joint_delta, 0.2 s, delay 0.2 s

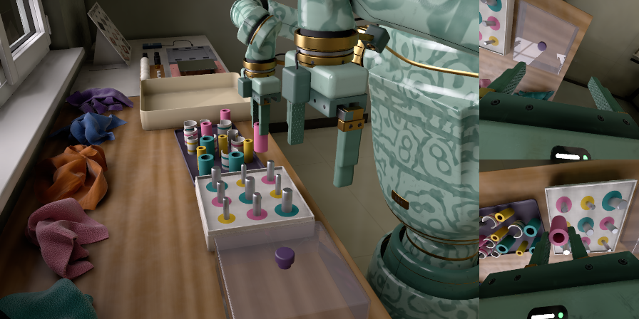R joints 126 41 -96 119 -108 110 -139, 449 -154 180, -1 -1 -100, -1 100 -1, 31. L joints 141 41 -99 91 163 -130 98, 528 229 309, 0 0 -100, 0 100 0, 110. Torso joints 182. Base. Camera 774 638 552, -29 -83 -47, -94 34 -2

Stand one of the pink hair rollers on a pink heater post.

R502466497480511484520494 L500501500500501500500500 B500500500
